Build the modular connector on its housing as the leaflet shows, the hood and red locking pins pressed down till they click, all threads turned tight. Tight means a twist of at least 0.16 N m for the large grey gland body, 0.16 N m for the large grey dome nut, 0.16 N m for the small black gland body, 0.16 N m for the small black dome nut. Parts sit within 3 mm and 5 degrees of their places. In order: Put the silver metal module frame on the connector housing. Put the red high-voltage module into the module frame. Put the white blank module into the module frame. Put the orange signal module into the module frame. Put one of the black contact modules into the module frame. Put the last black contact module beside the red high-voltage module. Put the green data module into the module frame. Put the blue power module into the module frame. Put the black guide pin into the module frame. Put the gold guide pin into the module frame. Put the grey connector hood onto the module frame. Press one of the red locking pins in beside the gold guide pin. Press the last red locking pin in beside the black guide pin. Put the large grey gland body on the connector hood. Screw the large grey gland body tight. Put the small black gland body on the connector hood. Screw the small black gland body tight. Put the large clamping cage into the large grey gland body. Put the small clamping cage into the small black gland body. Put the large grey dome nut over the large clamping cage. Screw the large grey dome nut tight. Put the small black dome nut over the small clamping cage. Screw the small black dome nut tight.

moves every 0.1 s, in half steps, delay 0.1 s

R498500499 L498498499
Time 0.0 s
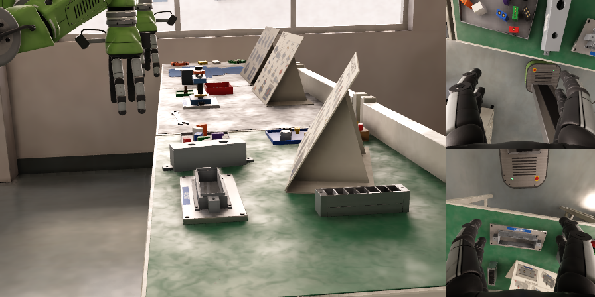C514 R451546542500600500474500596126t518426647i518574647m482574647r482426647e403509487 L449540633500600500526500404126t518574647i518426647m482426647r482574647e390505592

B505499506
B516496519
B528493534
R510502500 L510504500 B534491541
B532492538
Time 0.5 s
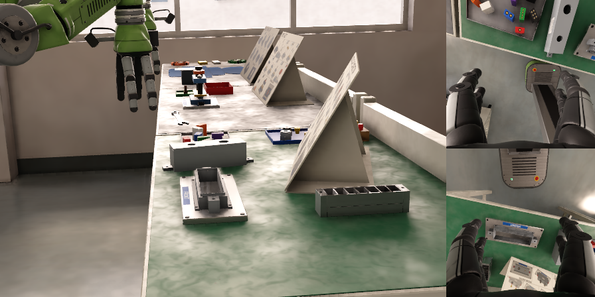C514 R459546549500600500465500594126t518426647i518574647m482574647r482426647e417509491 L449540640500600500535500406126t518574647i518426647m482426647r482574647e395505594

B521495525
hold
hold
hold
hold
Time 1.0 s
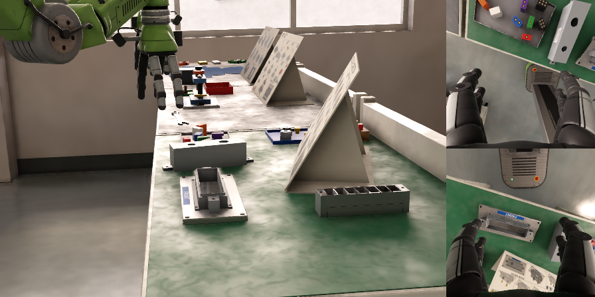C514 R463546553500600500461500592126t518426647i518574647m482574647r482426647e424509492 L449540643500600500539500408126t518574647i518426647m482426647r482574647e397505594

hold
hold
hold
hold
hold
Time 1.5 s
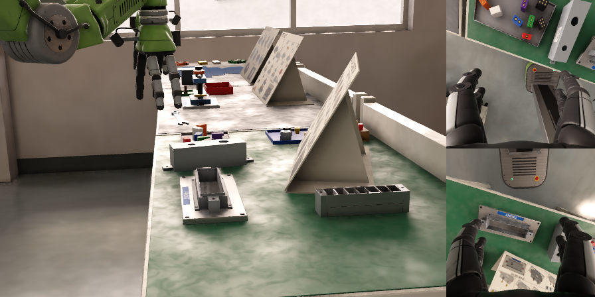C514 R465546553500600500461500592126t518426647i518574647m482574647r482426647e424509493 L452541644500600500539500408126t518574647i518426647m482426647r482574647e398505595

hold
R495502497 L495500497
R501514498e502514501 L501514498e502514501
R504530501e502530501 L504532501e502530501
R502546501e500544500 L502544501e500544500
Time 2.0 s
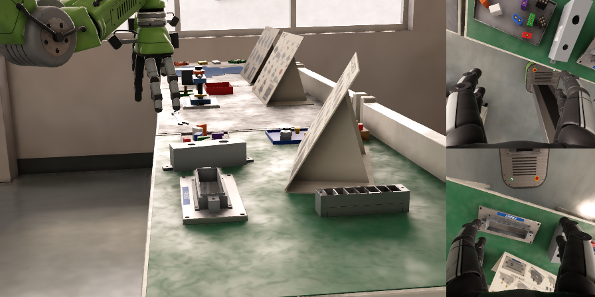C514 R464549553500600500461500592126t518426647i518574647m482574647r482426647e424512493 L450544643500600500539500408126t518574647i518426647m482426647r482574647e397508595

R498550499e500550500 L500550500e500550500
R497548498e500550500 L498548499e500550500
R497546498e500546500 L497544498e500546500
R498544499e500544500 L497542498e500544500
R498540499e500542500 L499540497e500542500
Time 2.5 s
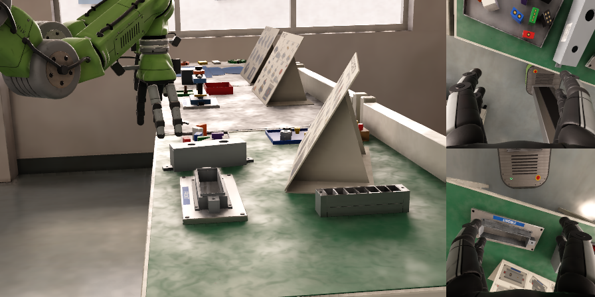C514 R464563553500600500461500592126t518426647i518574647m482574647r482426647e424526493 L451557644500600500539500408126t518574647i518426647m482426647r482574647e397521595

R498532499e500536500 L499532497e500536500
R498518499e501522503 L498518499e501522503
Re500508500
hold
hold
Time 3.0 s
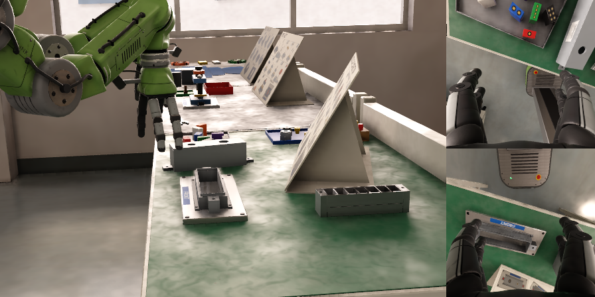C514 R464567553500600500461500592126t518426647i518574647m482574647r482426647e424531493 L451562643500600500539500408126t518574647i518426647m482426647r482574647e398526595

hold
R504500498
R532502493500502500500t500506500i500494500m500494500r500506500
R562506487500506500500t500512500i500489500m500489500r500511500
R590508482500508500500t500511500i500489500m500489500r500511500
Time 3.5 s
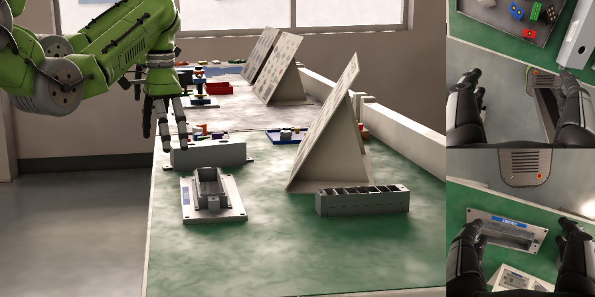C514 R471568552500600500463500593118t518433647i518567647m482567647r482433647e426531495 L451562643500600500539500408126t518574647i518426647m482426647r482574647e397526595

R610510478501508498500t500509499i500490499m500490499r500510499
R618510472501508498500t500506500i500489500m500489500r500511500
R616508465499510497500t500505500i500489500m500489500r500511500
R613508456499510497500t500505500i500488500m500488500r500512500
R608508448499508497500t500507500i500489500m500489500r500511500
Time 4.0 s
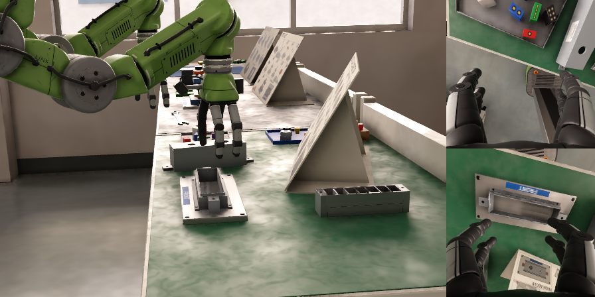C514 R502571544499600500471500596089t518445647i518550647m482550647r482450647e441531504 L451562644500600500539500408126t518574647i518426647m482426647r482574647e397526595

R604508443499508497500t500508500i500489500m500489500r500511500
R605508441501510496500t500508500i500490500m500490500r500510500
R605510441501510496500t500509500i500495500m500495500r500505500
R609510443499510497500t500509500i500496500m500496500r500504500
R610510452499510497500t500509500e585480500
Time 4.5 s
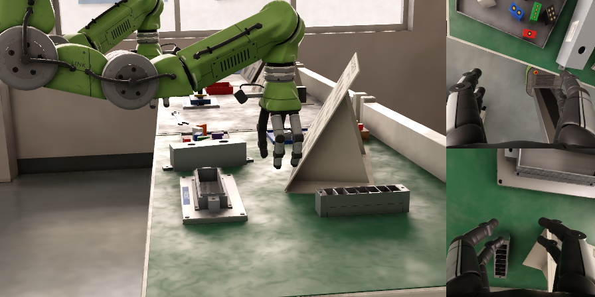C514 R531574529499600500479500598063t518459647i518538647m482538647r482462647e461530506 L451562643500600500539500408126t518574647i518426647m482426647r482574647e397526595

R615510460499510497500t500505499i500488498m500488498r500512498
R615512470501512496500t500501500i500499500m500499500r500501500
R612510482501512496500t500501500
R588506492501510496500
R559502499501508496500
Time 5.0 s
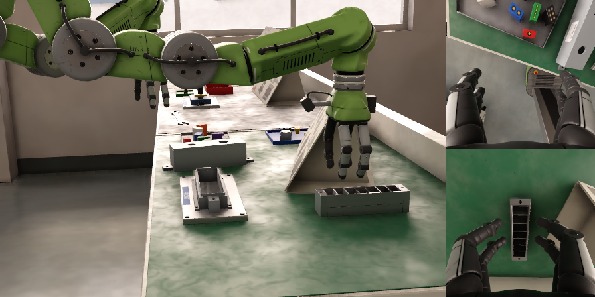C514 R561577523498600500489500599055t518464647i518535647m482535647r482465647e486520507 L451562643500600500539500408126t518574647i518426647m482426647r482574647e397526595

R532502503501506496500
R516498501
hold
hold
hold
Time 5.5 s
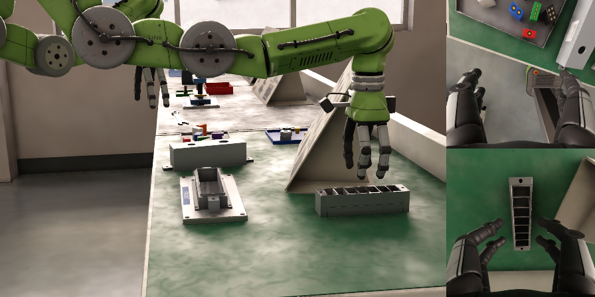C514 R566578523500600500492500600055t518464647i518535647m482535647r482465647e490518507 L451562643500600500539500408126t518574647i518426647m482426647r482574647e397526595

hold
hold
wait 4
R494514501
R493532503
R494540501
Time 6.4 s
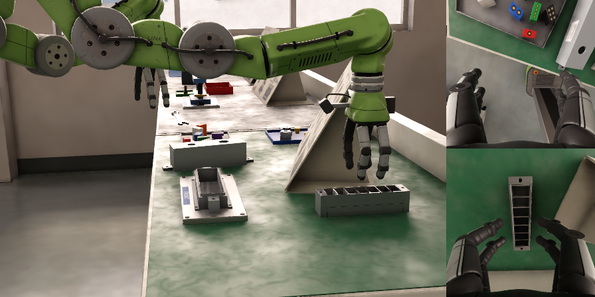C514 R565580523500600500492500600055t518464647i518535647m482535647r482465647e490520508 L451562643500600500539500408126t518574647i518426647m482426647r482574647e397526595

R496536499
R496530499
R497526501498502499500
R498514499
hold
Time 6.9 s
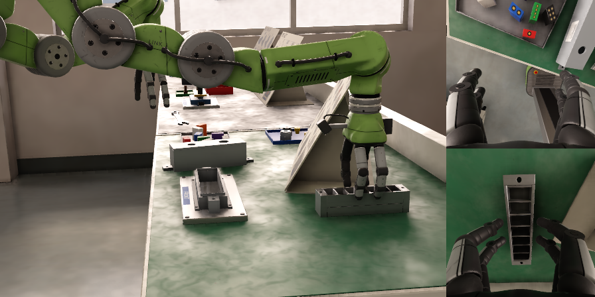C514 R565589524500600499492501600055t518464647i518535647m482535647r482465647e489522508 L451562643500600500539500408126t518574647i518426647m482426647r482574647e397526595

hold
R497498501
Rt500503500i500497500m500497500r500503500
Rt500508500i500491500m500491500r500509500
Rt500512500i500488500m500488500r500512500
Rt500502500i500498500m500498500r500502500
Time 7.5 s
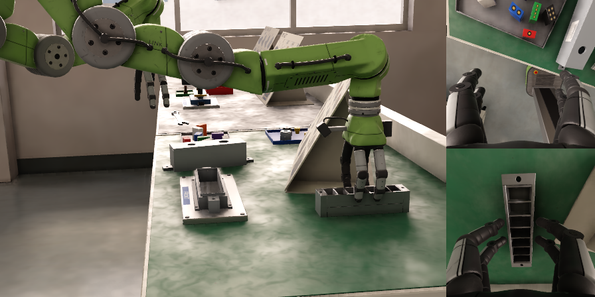C514 R565589524500600499492501600045t518470647i518530647m482530647r482470647e489523508 L451562643500600500539500408126t518574647i518426647m482426647r482574647e397526595

Rt500508497i500488496m500488496r500513496
Rt500519493i500472489m500472489r500528489
Rt500528489i500460481m500460481r500540481
hold
R494494498501498498500
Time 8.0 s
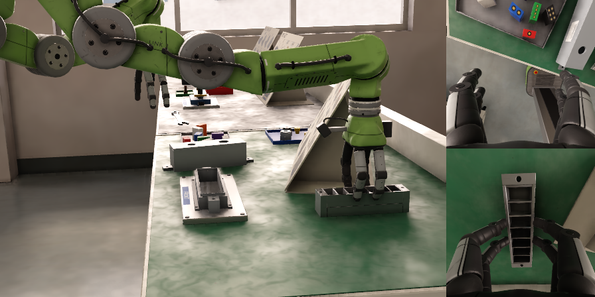C514 R565590524500600499492501600038t518473646i518526646m482527646r482473646e489523508 L451562643500600500539500408126t518574647i518426647m482426647r482574647e397526595

R469484496501490498500
R437474493500482500500
R409464491500472500500
R392454492500464500500
R385452502499460502500
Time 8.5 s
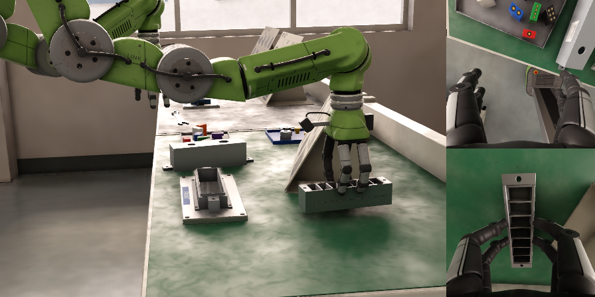C514 R550584522502600500476500597038t518473646i518526646m482527646r482473646e471531505 L451562643500600500539500408126t518574647i518426647m482426647r482574647e397526595

R387454517498456503500
R394456539499450504500
R403460557499444504500
R409470573498436503500
R414482580498432503500
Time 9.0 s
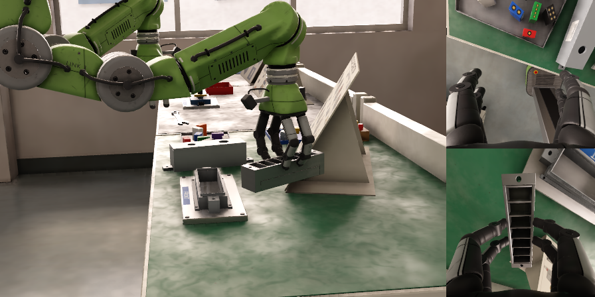C514 R522572531502600500435501576038t518473646i518526646m482527646r482473646e450530505 L451562643500600500539500408126t518574647i518426647m482426647r482574647e397526595

R414498572501428503500e452488503
R413512557501426503500e450502495
R412520540501428503500
R415522525501430503500
R435516514502446501500e464514482
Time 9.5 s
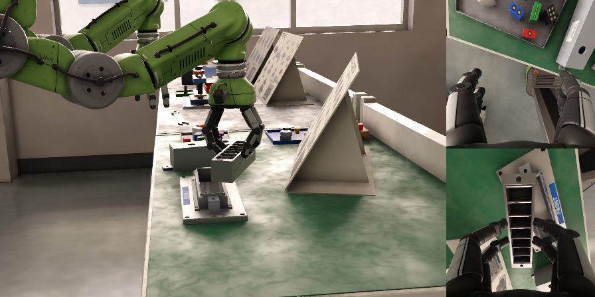C514 R499574546501600500402501519038t518473646i518526646m482527646r482473646e436530502 L451562643500600500539500408126t518574647i518426647m482426647r482574647e397526595

R456510508500464500500e476514489
R475506505499478502500
R486502503499488502500
R494500501502496501500
hold
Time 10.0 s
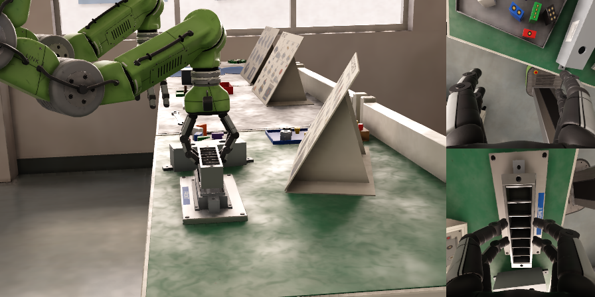C514 R490577548501600499400501493038t518473646i518526646m482527646r482473646e432532500 L451562644500600500539500408126t518574647i518426647m482426647r482574647e398526595

hold
hold
hold
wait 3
R498502496
R498506496
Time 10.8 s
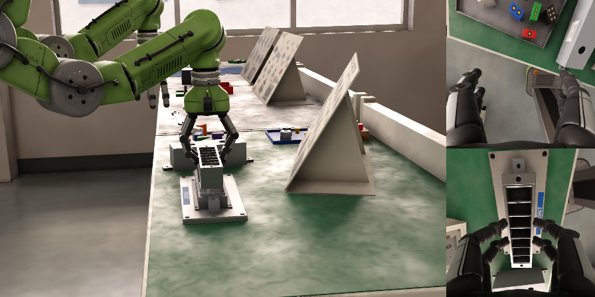C514 R490577548500600500400500493038t518473646i518526646m482527646r482473646e432532500 L451562643500600500539500408126t518574647i518426647m482426647r482574647e397526595

R498508496498500499500
R498508496
R498508496
R498510499
R498512499
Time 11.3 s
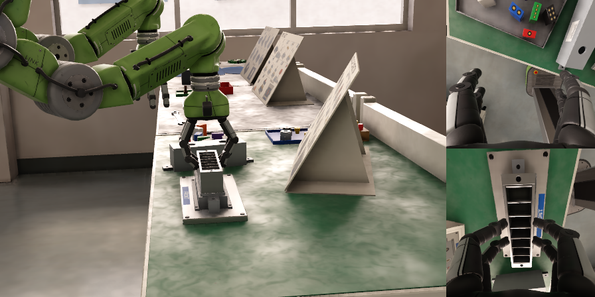C514 R490579547501600499400501493037t518473646i518526646m482527646r482473646e432534500 L451562643500600500539500408126t518574647i518426647m482426647r482574647e397526595

R498512496
R499496497i500463483
hold
hold
R498498496
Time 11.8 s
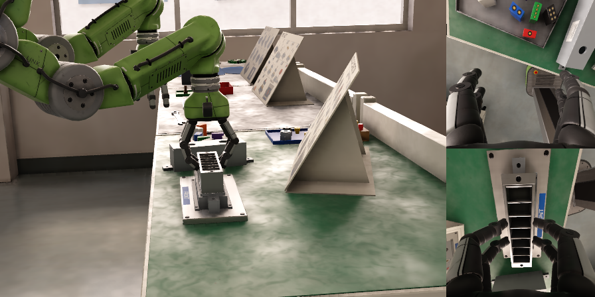C514 R490580548501600499400501493037t518473646i518526646m482527646r482473646e432534500 L451562644500600500539500408126t518574647i518426647m482426647r482574647e398527595

hold
hold
R498488499
R499478497
R499482497
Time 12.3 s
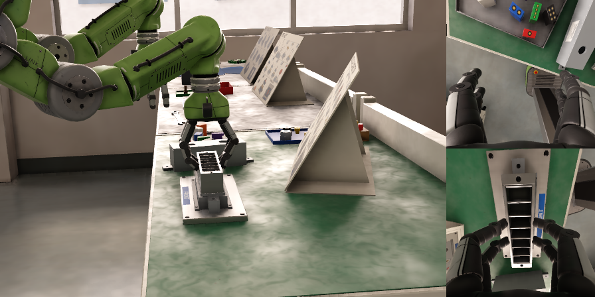C514 R490578547501600499400501493037t518473646i518526646m482527646r482473646e432533500 L451562643500600500539500408126t518574647i518426647m482426647r482574647e397526595

R498492499
hold
hold
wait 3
R498500499
R498506499503498499500
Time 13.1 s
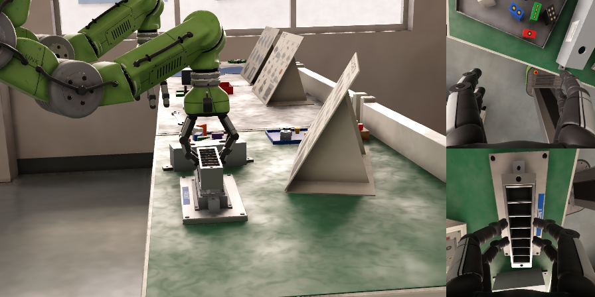C514 R490577547501600499400501493037t518473646i518526646m482527646r482473646e432533500 L451562643500600500539500408126t518574647i518426647m482426647r482574647e397526595

R498508499
R498508499
R498508499
R498510499
R498510499
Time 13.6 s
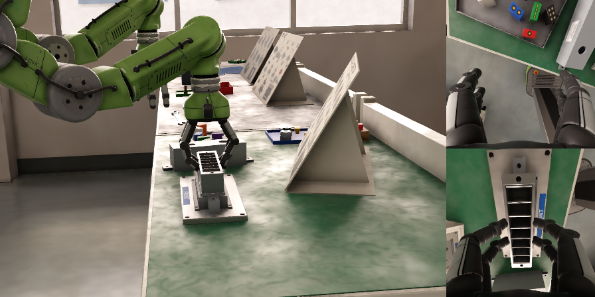C514 R490581547501600500400501492037t518473646i518526646m482527646r482473646e431534499 L451562643500600500539500408126t518574647i518426647m482426647r482574647e397526595

R498508499
R498508499
R498508499
R498510499
R498510499
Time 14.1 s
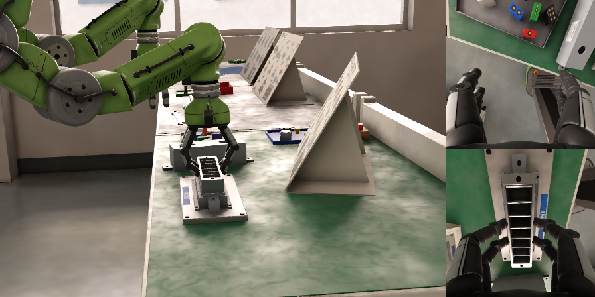C514 R490584547501600500400501492037t518473646i518526646m482527646r482473646e431536499 L451562643500600500539500408126t518574647i518426647m482426647r482574647e397526595

R498508499
R498508499
R498510499
R498510499
R498506499
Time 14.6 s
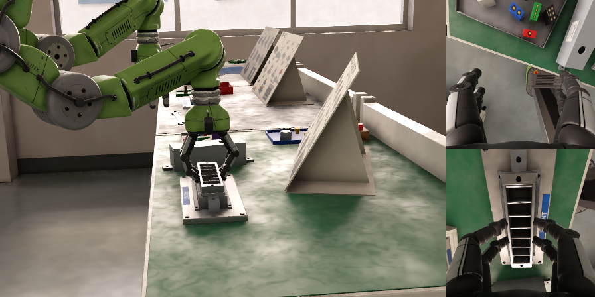C514 R490587547501600500400501492037t518473646i518526646m482527646r482473646e431537499 L451562643500600500539500408126t518574647i518426647m482426647r482574647e397526595

hold
hold
R498498499
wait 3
R498502499500502500500t500517495i500476493m500476492r500525492 L519522501500506500500t500495500i500505500m500505500r500495500
R498500499500504500500t500503499i500496499m500496499r500505499 L541550504500512500500t500490500i500510500m500510500r500490500
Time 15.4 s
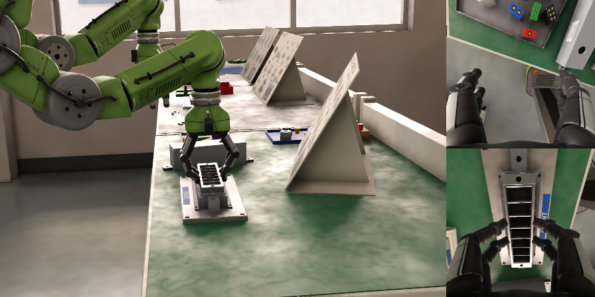C514 R490587547501600500400501492038t518473646i518526646m482527646r482473646e431538499 L452564644500600500537500407126t518572647i518428647m482428647r482572647e399528596

R498486499500502500500t500499500i500501500m500501500r500499500 L560572507500518500500t500489500i500512500m500512500r500488500e533538520
R503468499t500499500i500501500m500501500r500499500 L566580509501520498500t500491500i500511500m500511500r500489500
R528462505500506500500t500499500i500501500m500501500r500499500 L556566507501516498500t500493500i500511500m500511500r500489500
R553470507500518500500t500498500i500502500m500502500r500497500 L537544503502512497500t500495500i500511500m500511500r500489500
R579480491500526500500t500496500i500504500m500504500r500495500 L522526500t500495500i500511500m500511500r500489500
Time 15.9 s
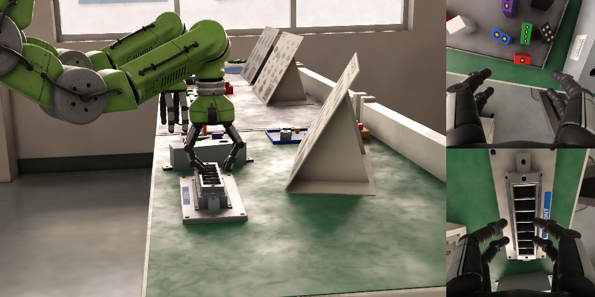C514 R496581549501600500400501499043t518470646i518529646m482529646r482471646e436535503 L467581646499600499523500403095t518557647i518446647m482446647r482554647e407537601

R594482465500532500500i500504500m500504500 L510512500501504498500t500493500i500511500m500511500r500489500
R591484434500534500500i500503500 L504504498t500492500i500511500m500511500r500489500
R580488412501534498500t500498500 L501500498t500491500i500512500m500512500r500488500
R562492395501534498500t500499501 Lt500491500i500512500m500512500r500488500
R546492386500534500500i500501501 Lt500491500i500512500m500512500r500488500
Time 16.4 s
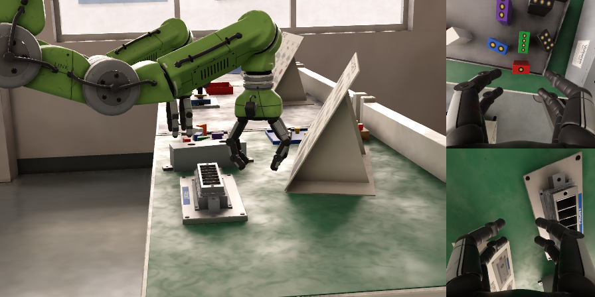C514 R519577531500600501405500530051t518466646i518533646m482533646r482467646e449532503 L468583646500600500522500402065t518545647i518464647m482464647r482536647e408538601

R531492381498534499500 Lt500492500i500505500m500505500r500495500
R520492378498534499500i500501500 Lt500489500i500504500m500504500r500496500
R509494377498534499500m500501501 Lt500499499i500503499m500503499r500497499
R497494380498532499500 Lt500493499i500514497m500514497r500486497
R483494379497532501500 Lt500497500i500501500m500501500r500499500
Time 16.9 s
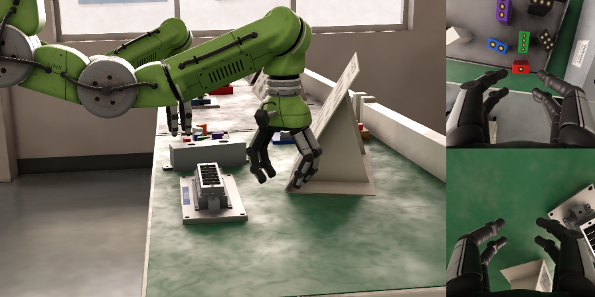C514 R525576499500600501418500558052t518466647i518534646m482534647r482467646e450532495 L468583646500600500522500402044t518535646i518474646m482474646r482526646e408538601

R473494380497532501500e482494473 Lt500495501
R464494383497532501500e477494477 Lt500497500
R452496385497532501500e473494479 Le502500501
R442496390497532501500
R438494399497530501500
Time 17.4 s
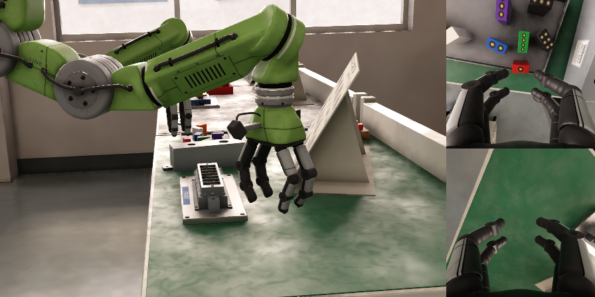C514 R515574467500600501440500580052t518466647i518534646m482534647r482467646e443531489 L468583646500600500522500402041t518529646i518472647m482472647r482528647e408537601

R447494425499524502500
R461496451499516502500
R475498473497508501500
R486500485499504502500
hold
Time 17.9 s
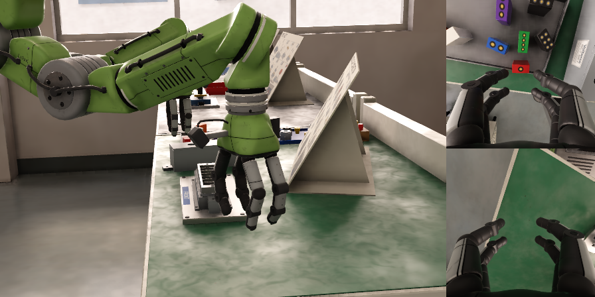C514 R506574454500600500451500587052t518466647i518534646m482534647r482467646e439530487 L468583646500600500522500402041t518529646i518472647m482472647r482528647e408537601

hold
hold
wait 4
L496498499
hold
hold
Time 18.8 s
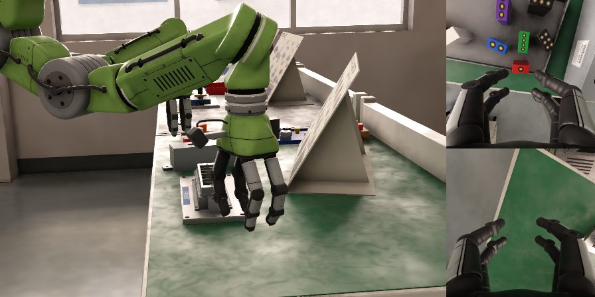C514 R506574454500600500451499587052t518466647i518534646m482534647r482467646e439530487 L468583646500600500522500402041t518529646i518472647m482472647r482528647e408537601

hold
L500514500
L500526500501498498500
L497528501
L497524501
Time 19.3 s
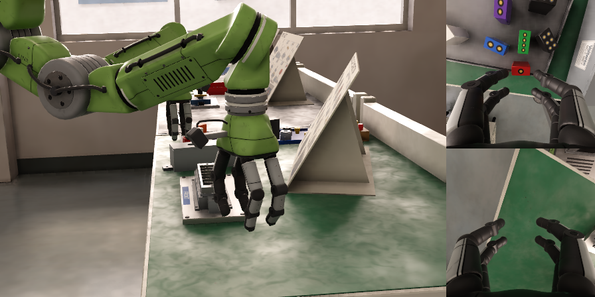C514 R506574454500600500451499587052t518466647i518534646m482534647r482467646e439530487 L468587646500600500522500403041t518529646i518472647m482472647r482528647e407540601

L498514499
L498504499
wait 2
Lt500495500i500506500m500506500r500494500
Lt500489500i500511500m500511500r500489500
Lt500498500i500503499m500503499r500497499
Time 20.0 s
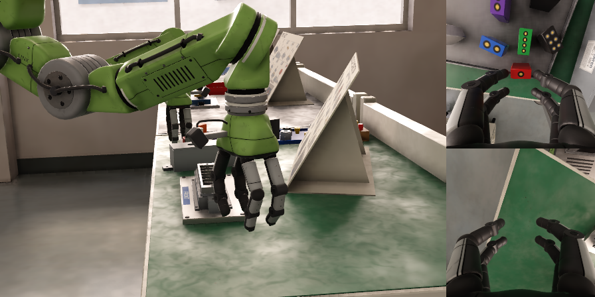C514 R506574454500600500451499587052t518466647i518534646m482534647r482467646e439530487 L468589646500600500523500403035t518526646i518475647m482475647r482525647e407540600

Lt500494498i500511497m500510497r500490497
Lt500487495i500520492m500517493r500483493
Lt500483493i500524490m500522491r500478491
L498488499500502500500t500483494i500523491m500515494r500485494
L499470497500506500500t500481494i500525491m500509497r500491497
